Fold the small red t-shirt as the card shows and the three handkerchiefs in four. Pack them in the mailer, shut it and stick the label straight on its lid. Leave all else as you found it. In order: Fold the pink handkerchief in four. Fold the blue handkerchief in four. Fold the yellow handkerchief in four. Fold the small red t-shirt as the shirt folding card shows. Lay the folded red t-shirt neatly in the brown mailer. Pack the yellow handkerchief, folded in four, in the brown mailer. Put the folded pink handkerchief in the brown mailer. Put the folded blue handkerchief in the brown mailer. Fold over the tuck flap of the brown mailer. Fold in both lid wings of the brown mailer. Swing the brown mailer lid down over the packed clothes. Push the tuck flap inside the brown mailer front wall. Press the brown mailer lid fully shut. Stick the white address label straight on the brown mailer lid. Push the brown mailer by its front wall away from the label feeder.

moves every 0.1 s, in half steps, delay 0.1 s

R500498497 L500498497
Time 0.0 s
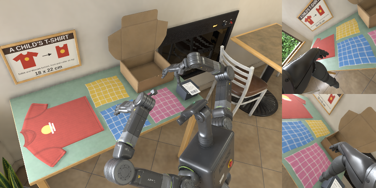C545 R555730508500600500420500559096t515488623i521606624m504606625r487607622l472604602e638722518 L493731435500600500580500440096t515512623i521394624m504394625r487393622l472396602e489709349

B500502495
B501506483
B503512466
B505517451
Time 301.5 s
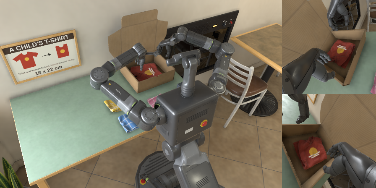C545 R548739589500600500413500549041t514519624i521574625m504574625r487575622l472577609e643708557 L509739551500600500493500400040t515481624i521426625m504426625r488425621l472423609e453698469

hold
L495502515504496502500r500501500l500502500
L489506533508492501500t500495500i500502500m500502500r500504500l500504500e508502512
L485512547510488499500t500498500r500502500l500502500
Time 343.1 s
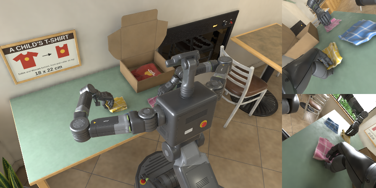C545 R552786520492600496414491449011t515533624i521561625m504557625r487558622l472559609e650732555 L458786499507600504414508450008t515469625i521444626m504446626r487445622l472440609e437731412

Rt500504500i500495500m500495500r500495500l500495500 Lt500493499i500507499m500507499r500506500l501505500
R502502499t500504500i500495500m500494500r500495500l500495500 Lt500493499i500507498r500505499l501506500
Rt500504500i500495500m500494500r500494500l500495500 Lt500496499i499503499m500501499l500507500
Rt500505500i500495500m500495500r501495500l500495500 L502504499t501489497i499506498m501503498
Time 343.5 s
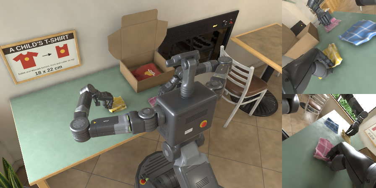C545 R552786520492600496414491449001t515537625i521555626m504551626r487551622l472553609e650732555 L458786499507600505414508450001t514467625i522450626m504451626r487452622l472447609e437731412

Rt500506499i500494499m500499499 Lt502483495i499508497m501504498
Rt500502499i500493498 Lt503480493i499510496m501506498
Rt500507498i499496498m500497498r500499500 L502502499
Rt501512496i499494498m501494498
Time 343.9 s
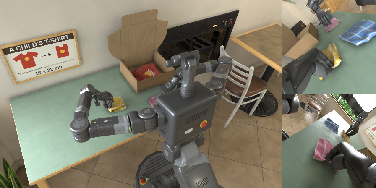C545 R552786520492600496414491449000t515537625i522553626m504551626r488547622l472549609e650732555 L458785499507600505414509450000t513465625i522451625m504451625r487453621l472451609e437731412

Rt501518494i498491497m501493498 Lt503482494
Rt502520493i499489496m501493497
R502502499
hold
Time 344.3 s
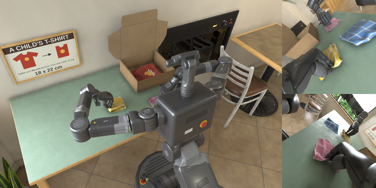C545 R552786520492600496414491449000t515539625i522553626m504549626r488547622l472549609e650732555 L458785499507600505414509450000t513464625i522451625m505452626r487453621l472451609e437731412

L500502497
Ri498490496
hold
hold
L502504499
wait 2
L502496499
R501500502 L502490499
L503484500
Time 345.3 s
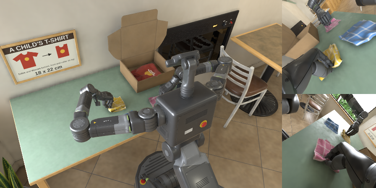C545 R552786520492600496415491449000t515539625i521553626m504549626r488547622l472549609e650732555 L458785499507600505414508450000t514464625i522452625m505451626r487453621l472451609e437731412

R502498499 L504478502
L506474500
R502496499 L507474502
L505470503
